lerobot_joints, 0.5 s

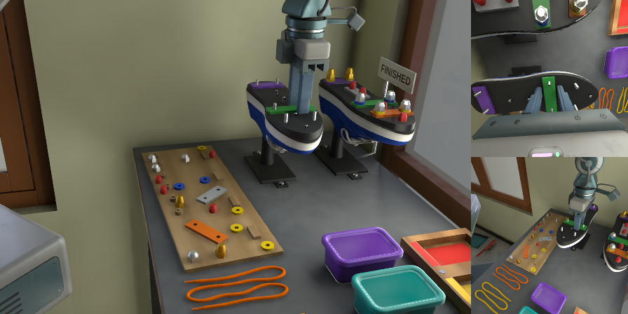R joints 8 44 -16 77 13 60 15, 638 -193 943, 0 0 -100, -67 -74 0, 31. Torso joints 511. Base. Camera -107 -527 1229, 76 47 -44, 54 -84 3
{"j1.pos": 8.5, "j2.pos": 44.3, "j3.pos": -16.5, "j4.pos": 77.3, "j5.pos": 13.1, "j6.pos": 60.1, "j7.pos": 15.1, "grip.pos": 28, "t1.pos": 510.8, "forward.pos": 0.0, "left.pos": 0.0, "turn_left.pos": 0.0}

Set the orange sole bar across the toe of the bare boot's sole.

{"j1.pos": 7.9, "j2.pos": 41.8, "j3.pos": -17.4, "j4.pos": 76.9, "j5.pos": 12.8, "j6.pos": 63.0, "j7.pos": 17.1, "grip.pos": 28, "t1.pos": 510.8, "forward.pos": 0.2, "left.pos": 0.0, "turn_left.pos": 0.0}
